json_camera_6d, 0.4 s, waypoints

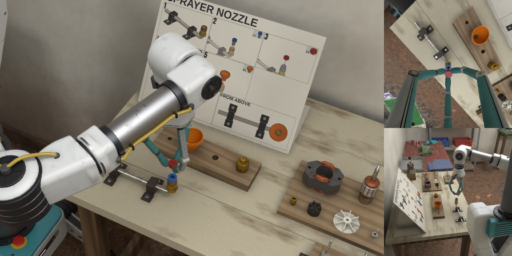R -42 75 1298, -4 69 72, 100 7 -1, 15, tips 0 -12 199, 13 7 199, -13 8 199. Camera 1123, 5 -69 -73
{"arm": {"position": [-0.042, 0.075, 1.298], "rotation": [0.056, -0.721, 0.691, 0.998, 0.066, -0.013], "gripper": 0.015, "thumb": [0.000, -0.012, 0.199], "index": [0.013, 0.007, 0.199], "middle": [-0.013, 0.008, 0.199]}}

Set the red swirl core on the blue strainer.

{"arm": {"position": [-0.045, 0.082, 1.305], "rotation": [0.068, -0.721, 0.690, 0.997, 0.074, -0.020], "gripper": 0.001, "thumb": [0.000, -0.004, 0.197], "index": [-0.001, 0.000, 0.194], "middle": [0.000, 0.000, 0.194]}}
